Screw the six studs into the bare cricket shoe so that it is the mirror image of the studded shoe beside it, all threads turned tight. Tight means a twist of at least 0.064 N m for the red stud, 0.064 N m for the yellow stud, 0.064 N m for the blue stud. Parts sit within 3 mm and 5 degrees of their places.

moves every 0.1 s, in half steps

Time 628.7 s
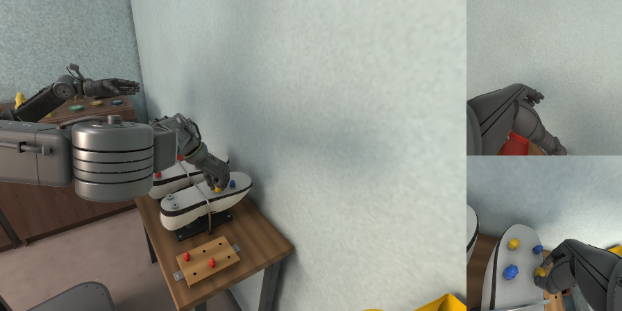C532 R494616391500600500600500496006t513527604i513553605m506537555r492534549l482533544e464547319 L409575476593509464464498407081t513510603i518411604m503411605r489410602l476412586e296607452

Rt500499500i500502500
R498498498500502500500t500498500i500503500
R498500498t500497500i500503500
Ri500502500
Rt500497500m500499504r500499502l500500501
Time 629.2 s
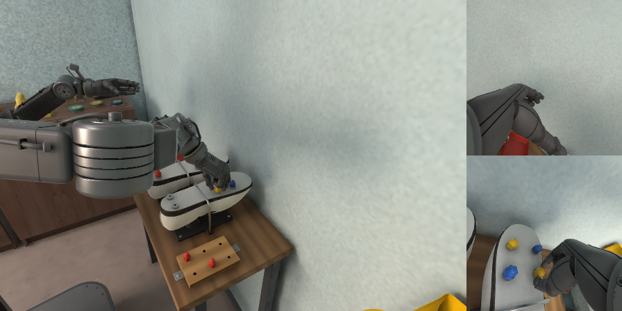C532 R494616391500600500600500493011t513524603i513557605m506537555r492534549l482533545e464547320 L409575476593509464464498407081t513510603i518411604m503411605r489410602l476412586e296607452

R498498498500470500500t500497501m500500505r500499504l501499502e497488484 Le502500504
R498498498500430500500m500500505l501500504
R500498498500394500500m500500504r500500503
R498498498500374500500t500499500m500500502e484488423 Le502500504
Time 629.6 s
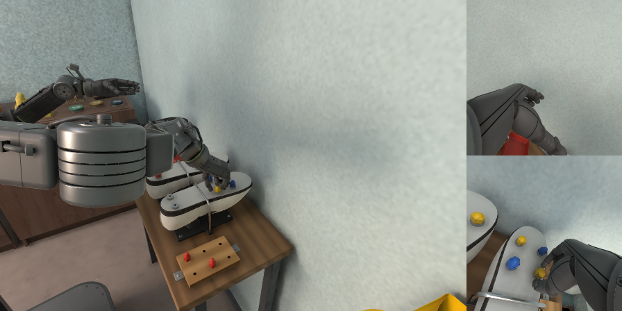C532 R494616391499600500596501529013t513521604i513558605m506536561r492533554l482533548e463545314 L409575476593509464464498407081t513510603i518411604m503411605r489410602l476412586e296607452

R498498496500368500500m500500502r500500502l500500502
R496498498500368500500
R498498500502374500500
R502496500504384498500e497508488
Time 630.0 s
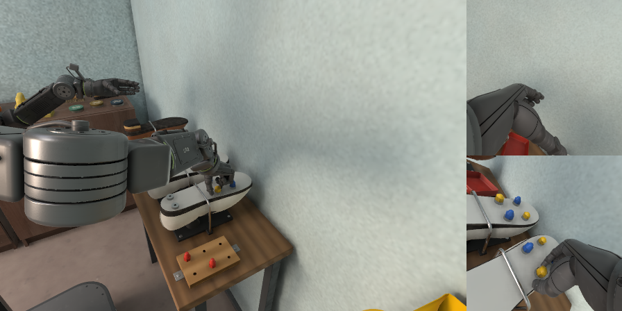C532 R493617390499600497553503585014t513521604i513558605m506536562r492533555l482533550e461543306 L409575475593509464464498407081t513510603i518411604m503411605r489410602l476412586e296607452

R504494500506390498500 Le504504498
R504494500504386498500
R500496500504376500500
R498494504504368500500
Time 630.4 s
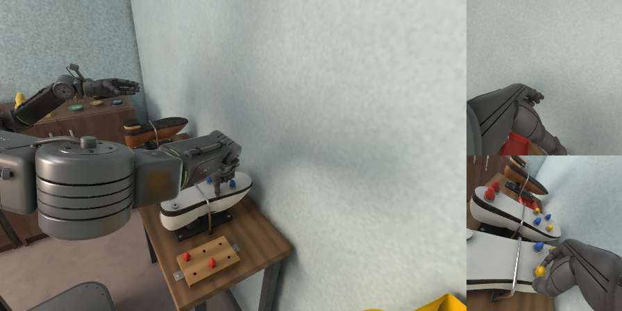C532 R494617390500600497492503600014t513521604i513558605m506536562r492533555l482533550e461548307 L409575475593509464464498407081t513510603i518411604m503411605r489410602l476412586e296607452

R494496504506372502500
R494496504506406502500
R494496502504446500500
R496498500502478500500
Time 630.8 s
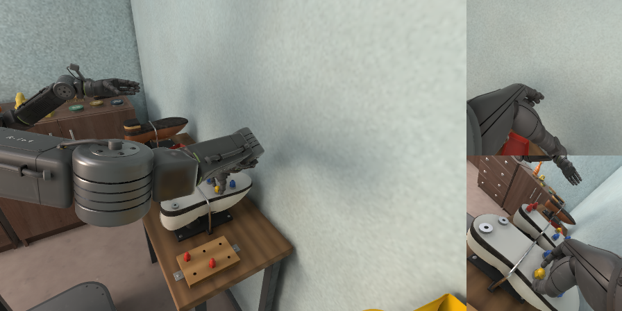C532 R494616391500600500446500584014t513521604i513558605m506536562r492533555l482533550e463554317 L409575476593509464464498407081t513510603i518411604m503411605r489410602l476412586e296607452

Rt500502500i500499500
R498498498t500504500i500496500
Rt500504500
Rt500504500i500496500
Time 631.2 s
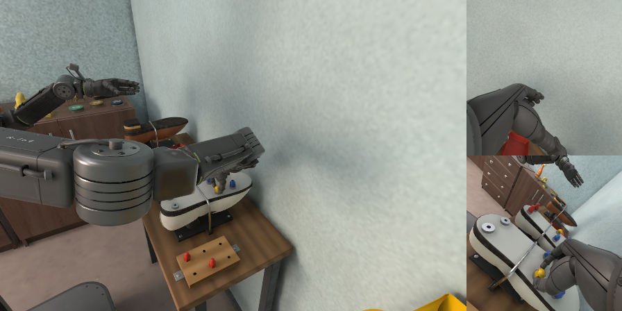C532 R494616391500600500445500583009t513524604i513555605m506536562r492533555l482533550e463554318 L409575475593509464464498407081t513510603i518411604m503411605r489410602l476412586e296607452

Rt500503500i500496500
Rt500503500i500496500
Rt500504500i500496500
Rt500505499i501495499
Rt502516494i503485494m500500498r500501498l500500498
Rt503525489i505475488m500500497r500500497
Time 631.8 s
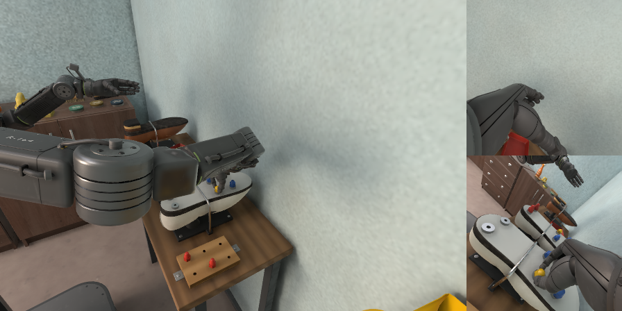C532 R494616391500600500445500583004t513527604i514551605m506537561r492534554l482533549e463554317 L409575475593509464464498407081t513510603i518411604m503411605r489410602l476412586e296607452

R498500500500506500500t503527487i505474486
R498498498500540500500t503527487i505473486m500500497r500500498l501500498
R498498498498582500500m500500497r500500498e490476441
R498498498498614498500i505474487r500500498l501501498
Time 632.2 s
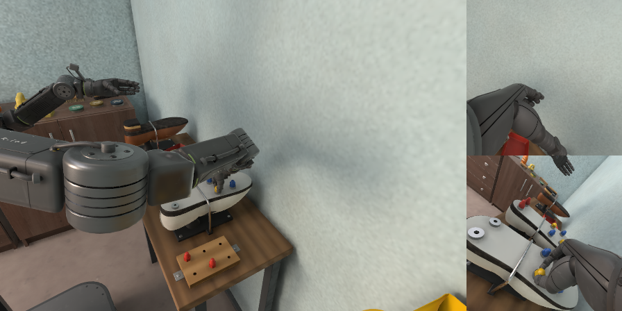C532 R494616391500600499467501594003t513528604i513551605m506537558r492534552l483533547e463553314 L409575476593509464464498407081t513510603i518411604m503411605r489410602l476412586e296607452

R498500498500628498500m500500497r500500498l500500498
R498500498502626498500
R496500498504618500500t503526488i505473486m500500497r500500498l500500498
R496500498504614500500e495494484 Le502500500
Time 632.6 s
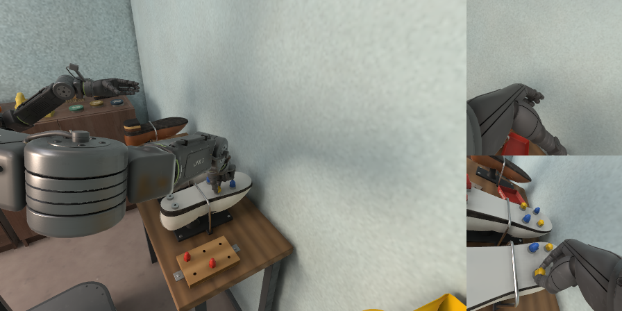C532 R494616391500600498534502594003t513529604i513552605m506537555r492534549l482533545e461546305 L409575476593509464464498407081t513510603i518411604m503411605r489410602l476412586e296607452

R496500498504620500500
R498498498504628498500m500501498r500501499l500501499
R500498498502636496500
R500498498502628496500e517508561
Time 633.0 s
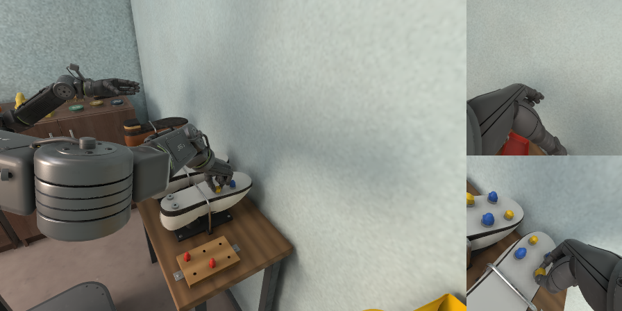C532 R493616391498600499586502552003t512529603i513552605m506538553r492534548l482534544e461548306 L409575476593509464464498407081t513510603i518411604m503411605r489410602l476412586e296607452

R500498496500610496500
R500498494500594496500t505525489r499501499l500501499e515492567
R498498494498582498500e513482571 Le500500502
R499498492498578500500e510470575 Le502498502
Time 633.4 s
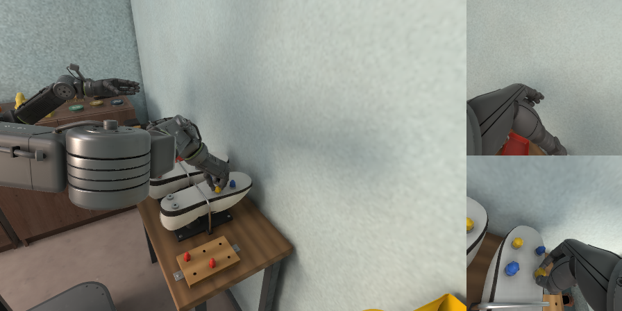C532 R494616391500600501600500502003t510529604i514551605m506538552r491535547l482535543e464548316 L409575476593509464464498407081t513510603i518411604m503411605r489410602l476412586e296607452

R497500492498578500500t508526488r500501499e506454581
R495500492498578500500e501440592
R495500490498578500500e494432600
R495498490498566500500t510526488e491442590
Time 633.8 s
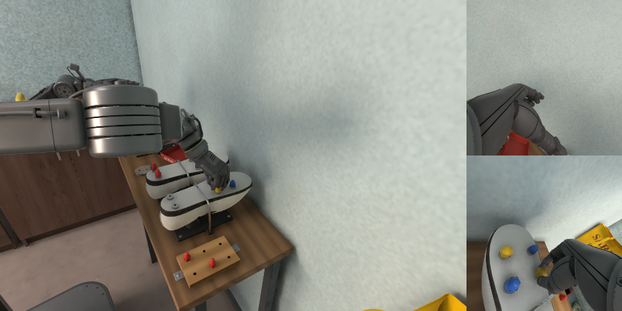C532 R494616392500600501592501462002t507529603i515551605m506538552r491536547l482535543e464540330 L409575476593509464464498407081t513510603i518411604m503411605r489410602l476412586e296607452

R495498488498546500500e489454563
R495498488498528500500t508513496i501486495e493476542
R495498490498516500500t502500500i499500500e494484528
Rt502499500i499502500e496492520
